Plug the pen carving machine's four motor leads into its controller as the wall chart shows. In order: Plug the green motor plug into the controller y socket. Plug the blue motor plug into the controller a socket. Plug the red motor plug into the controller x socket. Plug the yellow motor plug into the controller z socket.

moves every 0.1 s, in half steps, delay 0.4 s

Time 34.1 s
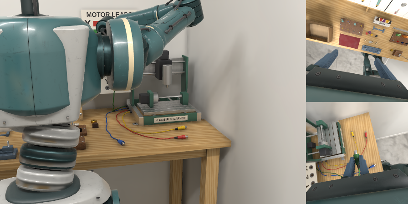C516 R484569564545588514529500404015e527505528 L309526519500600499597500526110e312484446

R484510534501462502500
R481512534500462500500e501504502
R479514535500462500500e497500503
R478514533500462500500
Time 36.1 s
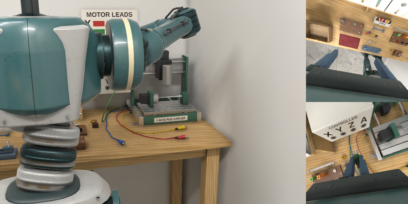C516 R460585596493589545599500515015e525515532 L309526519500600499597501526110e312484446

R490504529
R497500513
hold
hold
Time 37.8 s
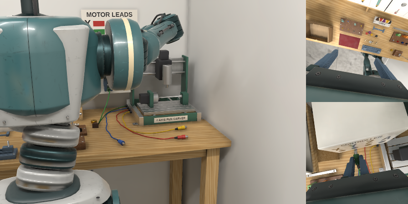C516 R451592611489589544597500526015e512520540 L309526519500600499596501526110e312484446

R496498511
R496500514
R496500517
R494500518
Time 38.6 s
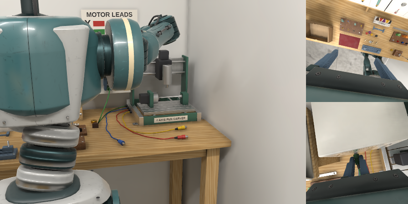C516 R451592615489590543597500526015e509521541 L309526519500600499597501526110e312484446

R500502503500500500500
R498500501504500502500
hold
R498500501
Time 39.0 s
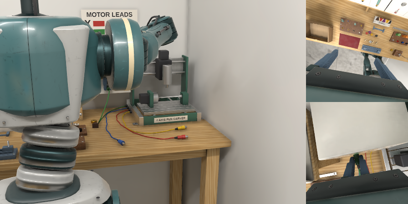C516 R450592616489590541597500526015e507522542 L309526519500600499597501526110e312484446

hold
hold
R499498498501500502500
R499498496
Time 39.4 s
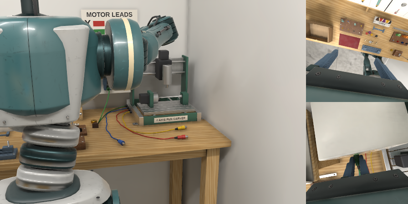C516 R450592616489590543597500526015e508522542 L309526519500600499596500526110e312484446

hold
hold
R499498498500500500500
hold
hold
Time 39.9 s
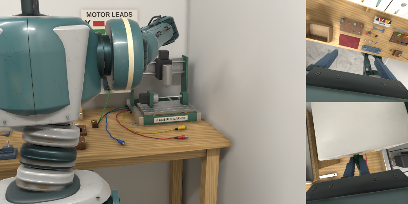C516 R450592616488589543597500526015e509522542 L309526520500600499596501526110e312484446

hold
R500500500
hold
hold
hold
R500500500500500500518
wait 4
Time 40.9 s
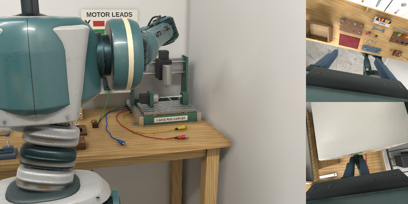C516 R450592616488589544597500526016e508522542 L309526519500600499597501526110e312484446

R502486490
R505464475
R510456471501508502500
R510466474501524502500
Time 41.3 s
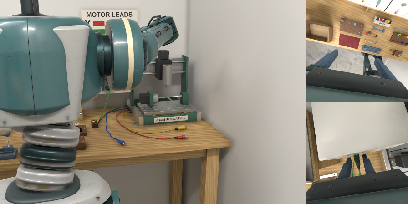C516 R450592616488589544597500526033e508522542 L309526519500600499596501526110e312484446

R509480480500534500500
R507486484499536498500
R507490484500538500500
R509492482500538500500
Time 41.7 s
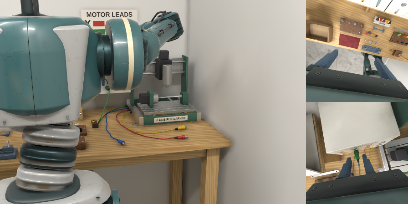C516 R452585612490589545598501521033e512518540 L309526519500600499597500526110e312484446

R508494481500538500500
R508494481500538500500
R508496478500538500500
R509498477500538500500
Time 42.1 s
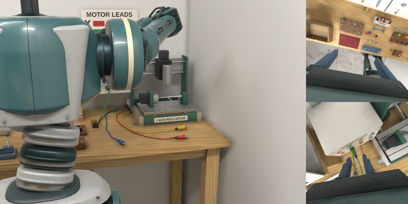C516 R453582608502589546600501494033e511515540 L309526519500600499596500526110e312484446

R509500477502538499500
R509502477500538500500e480490504
R508504475500538500500
R508504472500538500500
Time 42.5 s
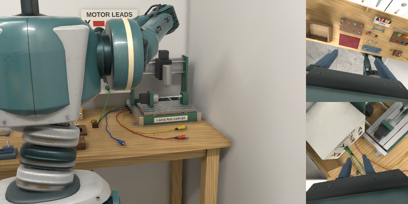C516 R455581603515589544594501466033e508513540 L309526519500600499596501526110e312484446

R510506471500538500500
R510506471500538500500
R509508470499538498500
R507510468499538498500
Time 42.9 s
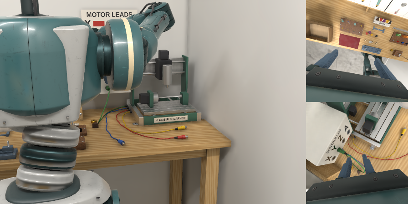C516 R457581598527588538581501441033e505511541 L309526519500600499596500526110e312484446

R507510468500538500500
R509512467500538500500
R511514466499538498500
R511514466499538498500
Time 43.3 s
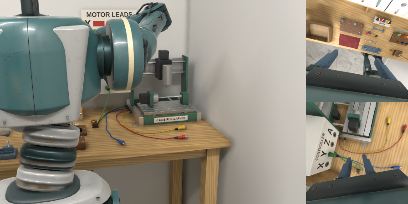C516 R459583592537588529561500421033e502511541 L309526519500600499596501526110e312484446

R508514465500538500500
R508516465502538499500
R508516462500538500500
R508518462500538500500
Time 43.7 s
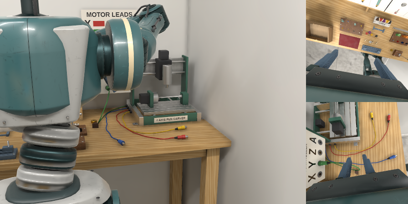C516 R461586584544588517536500407033e500513542 L309526519500600499597501526110e312484446

R508518462499538498500
R508520462499538498500e501508502
R506520464500538500500e506508501
R506520464500538500500e510510500
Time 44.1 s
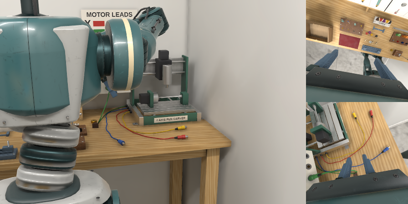C516 R463589577548588504508500400033e500515543 L309526519500600499597500526110e312484446

R506522464500538500500e510510500
R506522464499538498500
R506524464497538500500
R505526465498538501500
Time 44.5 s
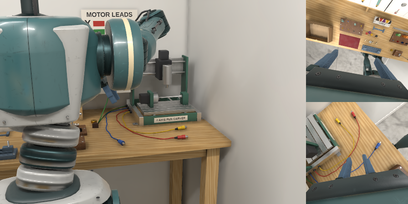C516 R465593569548587491480501402033e501517543 L309526519500600499596500526110e312484446

R503526466500538500500
R505526468500538500500
R505526468500538500500
R504526471500538500500
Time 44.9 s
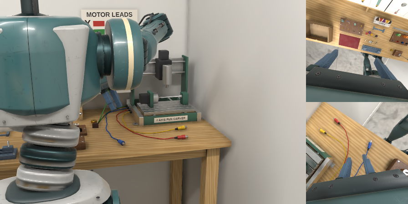C516 R466598561544587477453500412033e503520543 L309526519500600499596500526110e312484446

R503528472497538500500
R503530475498538501500
R504534476500532500500
R507540476500522500500
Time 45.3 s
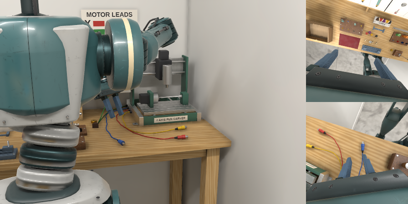C516 R467603554536587466430500429033e508523542 L309526519500600499596500526110e312484446

R506544479500512500500
R506540485
R504528492
hold
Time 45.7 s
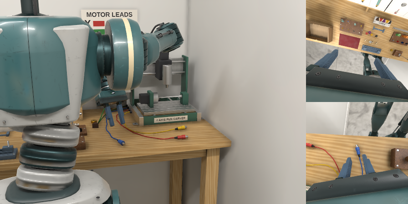C516 R468610548526587457414500448033e512527541 L309526519500600499596500526110e312484446

R500502500
hold
hold
R502502499500498500500
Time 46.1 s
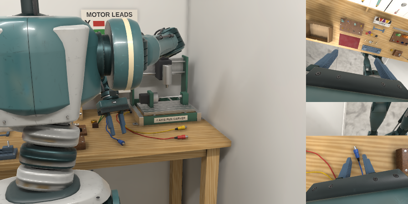C516 R469618545524587456413500451033e513531541 L309526519500600499596500526110e312484446

R503504495500496500500
R504506492500494500500
R504508492500492500500
R504508492500492500500
R504508492
R503510495
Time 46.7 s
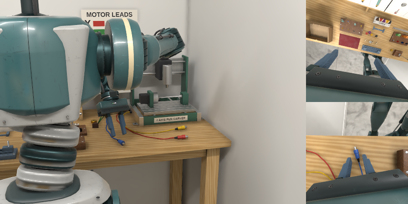C516 R469618545525587457414500450033e513532541 L309526519500600499597500526110e312484446

R503510495
R502510496
R502510496
R505510496
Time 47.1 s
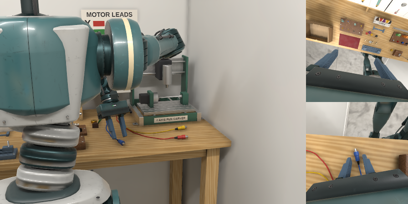C516 R470620543527587458416500446033e513532541 L309526519500600499596500526110e312484446

R505510496
R503510495
R503510495
R503510495e494500502
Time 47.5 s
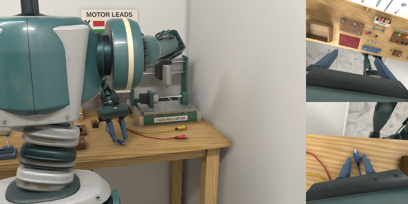C516 R470622542527587458416500446033e514533540 L309526519500600499597500526110e312484446

R502510496
R500500500
hold
hold
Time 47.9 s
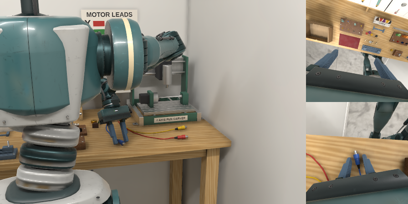C516 R471624541527587458416500446033e514534540 L309526519500600499597500526110e312484446

hold
hold
hold
R500500500500500500467
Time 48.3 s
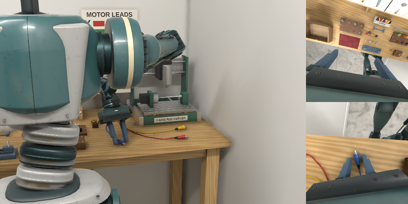C516 R471624541527587458416500446033e514534540 L309526519500600499596501526110e312484446

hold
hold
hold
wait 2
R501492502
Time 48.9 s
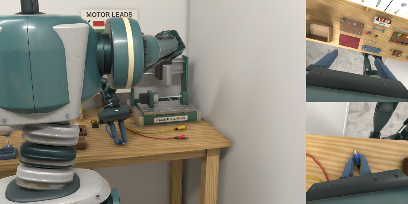C516 R471624541527587458416500446017e514534540 L309526519500600499596500526110e312484446

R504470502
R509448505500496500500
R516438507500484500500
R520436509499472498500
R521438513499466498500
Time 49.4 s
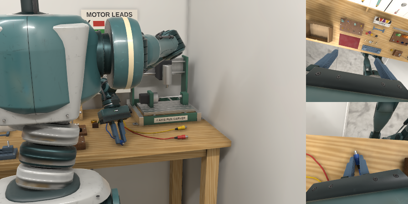C516 R471623541527587458416500446015e514533540 L309526519500600499597501526110e312484446

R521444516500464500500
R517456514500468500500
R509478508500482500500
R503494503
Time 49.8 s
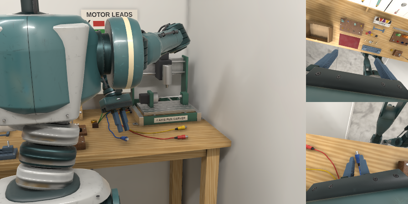C516 R474611543531587461422500437012e518527539 L309526519500600499597501526110e312484446

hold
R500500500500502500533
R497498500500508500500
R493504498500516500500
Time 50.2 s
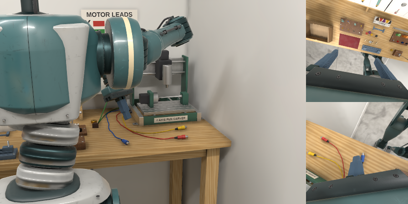C516 R478602546538587469437500422000e520522537 L309526519500600499597500526110e312484446

R486532499500526500500
R480556498500530500500
R482560500499528498500
R484552500500524500500
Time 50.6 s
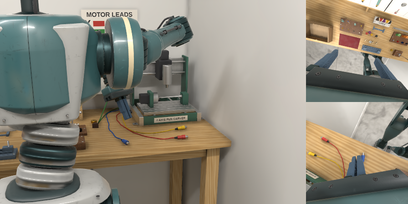C516 R478602546538587468435500424008e520522537 L309526519500600499597500526110e312484446

R490542498500516500500
R496530498500508500500
R498516501
hold
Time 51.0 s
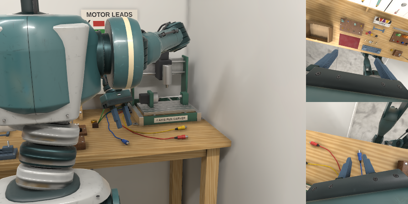C516 R474611545531586461422500438033e517527539 L309526519500600499596501526110e312484446

hold
R500500500
R502502499501500502500
R500506497
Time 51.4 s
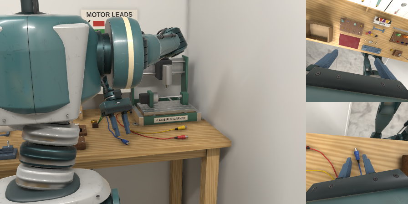C516 R473618545528586458417500444033e515531540 L309526519500600499597501526110e312484446

R502508496
R502508496
R503508497
R505510496
R503510495
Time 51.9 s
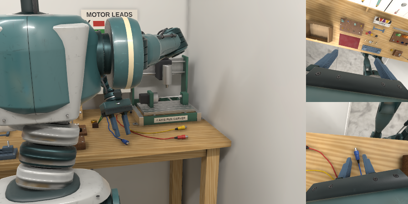C516 R473618545528587459417500444033e516532540 L309526519500600499597501526110e312484446

R503510495
R503510495
R503510495
R503510495
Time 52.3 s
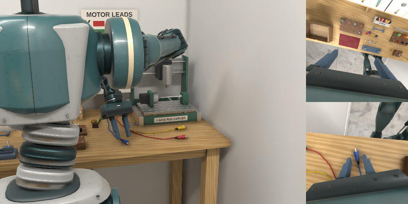C516 R474620544528587459417500444033e516533539 L309526519500600499596500526110e312484446

R503510495
R502510496
R502510496
R500500500
